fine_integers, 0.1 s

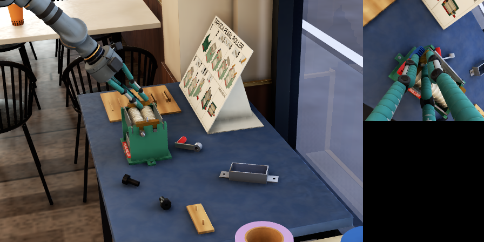R 586 183 133, 60 1 -80, 80 0 60, 20. Base. Camera 317 -1519 880, 21 88 -43, 97 -24 -4
58571,18298,13331,18508,18509,6293,1951,0,0,0

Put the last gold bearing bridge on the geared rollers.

58461,18304,13132,18568,18563,6231,3451,0,-14,-1
